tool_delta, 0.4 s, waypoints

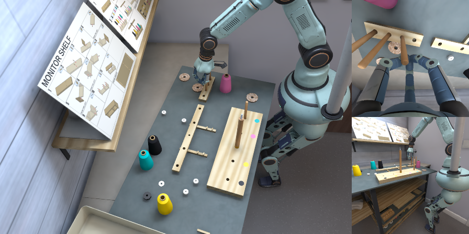R 47 1069 1043, -12 99 0, -60 -7 -80, 0, tips 0 -9 147, 6 2 146, -8 2 146. Base. Camera 2053, -6 79 61, 100 8 0

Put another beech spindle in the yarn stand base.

R515534493504505498500t500504498i497497498m504499498 B500500500
